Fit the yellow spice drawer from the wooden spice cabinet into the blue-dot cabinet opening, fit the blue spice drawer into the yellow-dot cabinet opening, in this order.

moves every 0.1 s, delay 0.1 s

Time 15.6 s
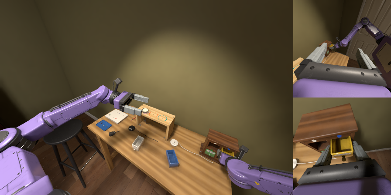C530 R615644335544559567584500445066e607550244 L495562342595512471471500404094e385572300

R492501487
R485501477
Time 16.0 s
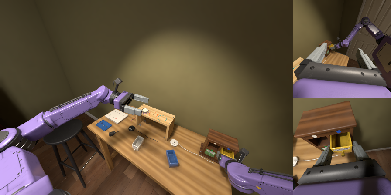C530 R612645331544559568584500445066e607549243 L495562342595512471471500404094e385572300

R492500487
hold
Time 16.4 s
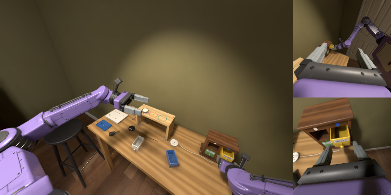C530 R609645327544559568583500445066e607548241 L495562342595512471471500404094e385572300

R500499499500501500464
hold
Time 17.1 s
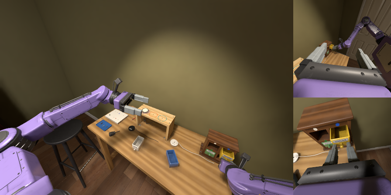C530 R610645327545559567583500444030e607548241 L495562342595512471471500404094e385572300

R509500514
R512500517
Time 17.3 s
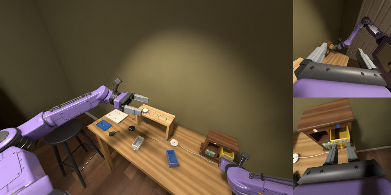C529 R611645329545559567583500444030e607548242 L495562342595512471471500404094e385572300

R513501519
R513501519
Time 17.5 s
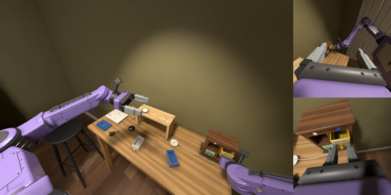C529 R613645332545559567583500444030e607549243 L495562342595512471471500404094e385572300

R511501517
R509501514
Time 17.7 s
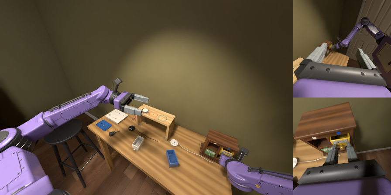C530 R615645335545559567583500444030e607550244 L495562342595512471471500404094e385572300

R506500508
hold
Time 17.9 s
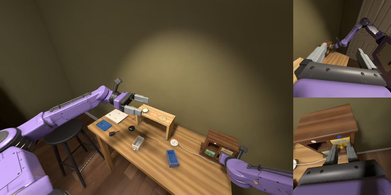C529 R616645336545559567583500444030e607551245 L495562342595512471471500404094e385572300

R503500503
hold
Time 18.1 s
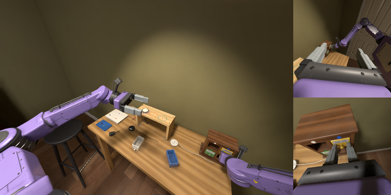C529 R616645336545559567583500444030e607551245 L495562342595512471471500404094e385572300

hold
R495500493500500500509e498495499
R486500482500499500522e499491494
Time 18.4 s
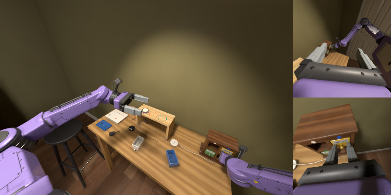C529 R616645336545559567583500444034e607551245 L495562342595512471471500404094e385572300

R471500470499497500500e498486492
R457498466498494500507
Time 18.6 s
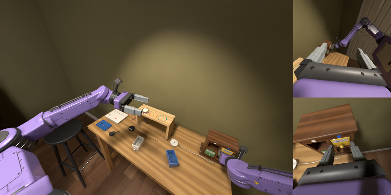C530 R613645333544559567583500445052e607549243 L495562342595512471471500404094e385572300

R444496473496490501500
R435496485494485502507
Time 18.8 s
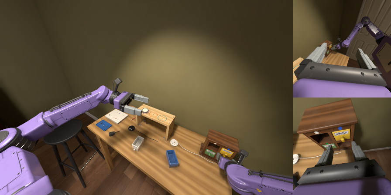C530 R606645328542560568585499448059e606546242 L495562342595512471471500404094e385572300

R430495496493482502500
R427495503492480502506e479485511
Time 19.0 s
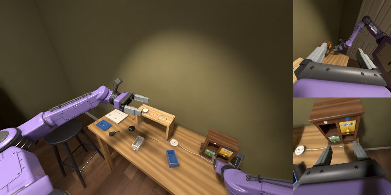C529 R596644326536562569589499455066e604544243 L495562342595512471471500404094e385572300

R426494504492479502500e476485513
R426494504492478502507e475486513
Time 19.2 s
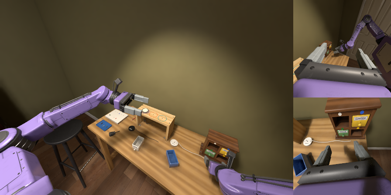C530 R585643326528566570594498465072e600542245 L495562342595512471471500404094e385572300

R427494503492478502500e475487513
R427495503492478502506e473488514
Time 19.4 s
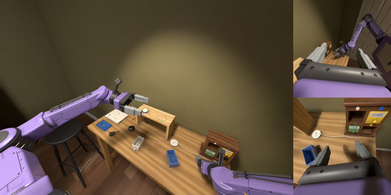C530 R573642327519569570597497476079e596539247 L495562342595512471471500404094e385572300

R427496503492479503500
R429498504492479503503
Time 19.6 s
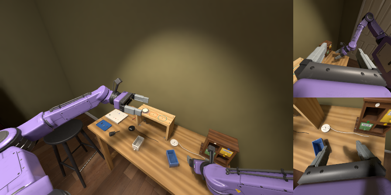C530 R562641327510572569599497488085e592538249 L495562342595512471471500404094e385572300

R439507505493482502500
R452517507495486502500
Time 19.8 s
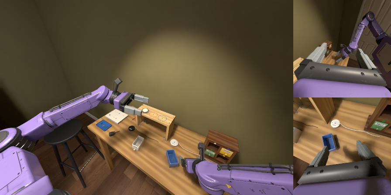C530 R550641328502575566600499499088e587537252 L495562342595512471471500404094e385572300

R469528508497491501500
R484533509
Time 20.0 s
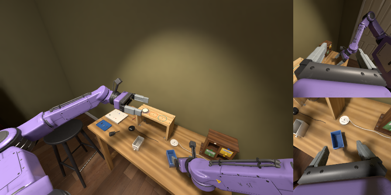C530 R543644329496577564600499507088e585540256 L495562342595512471471500404094e385572300

R494533509
R498528507
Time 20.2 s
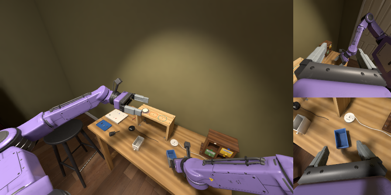C530 R540649330494578563600500509088e585545259 L495562342595512471471500404094e385572300

R499518504
hold
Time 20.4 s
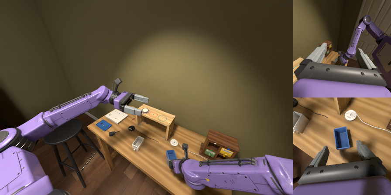C530 R540654331494578563600500510088e585548261 L495562342595512471471500404094e385572300

hold
R501501500
